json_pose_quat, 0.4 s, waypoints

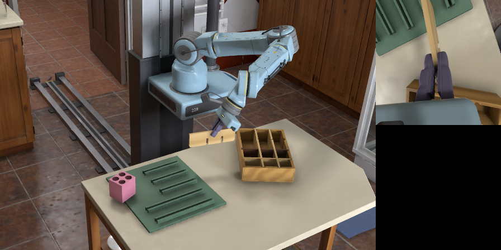R 546 -213 140, -13 -54 -83, -97 24 0, 5. Base. Camera 1752 -1091 1029, -73 47 -50, 53 85 3
{"arm": {"position": [0.546, -0.213, 0.140], "rotation": [0.228, 0.590, -0.753, 0.180], "gripper": 0.005}, "base": [0.000, 0.000, 0.000]}

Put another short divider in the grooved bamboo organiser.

{"arm": {"position": [0.552, -0.053, 0.134], "rotation": [0.250, 0.490, -0.822, 0.150], "gripper": 0.000}}
